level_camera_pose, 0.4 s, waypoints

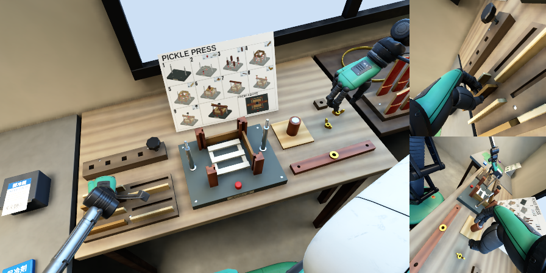R 362 600 527, 0 100 0, -96 0 -28, 43, tips 15 18 125, 24 76 126, 6 76 126, -10 40 66, -22 39 60. L -376 743 311, -33 94 -9, 25 -1 -97, 4, tips 15 -37 124, 24 -56 126, 7 -56 125, -10 -40 63, -21 -39 56. Base. Camera 796, -8 81 58, 100 10 0
R591650382500600500404500472043t500500500i500500500m500500500r500500500l500500500 L406686328467594491525499403004t500500500i500500500m500500500r500500500l500500500 B500500500

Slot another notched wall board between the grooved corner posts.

R591650382499600501404499472044t499499500l500501499 L409661329467594491525499403000t502489496i499506498m500505498r500500496l500499497 B501500500
